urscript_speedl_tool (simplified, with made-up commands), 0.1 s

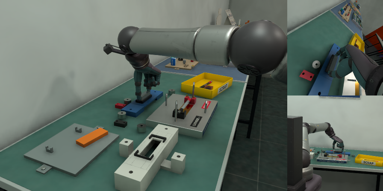R 2 305 801, 1 100 0, 45 -1 89, 39, tips 15 8 124, 14 81 125, 7 43 67, -10 40 59, -21 40 54. Camera 346, 0 36 93, 100 0 0

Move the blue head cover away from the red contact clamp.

speedl(in_tool([-0.021, 0.000, -0.067, 0.00, 0.00, 0.00]), a=5)
rq_move(191)
set_thumb([0.000, 0.000, 0.000])
set_index([0.000, 0.000, 0.000])
set_middle([0.000, 0.000, -0.016])
set_ring([0.000, 0.000, 0.000])
set_little([0.000, 0.000, 0.000])
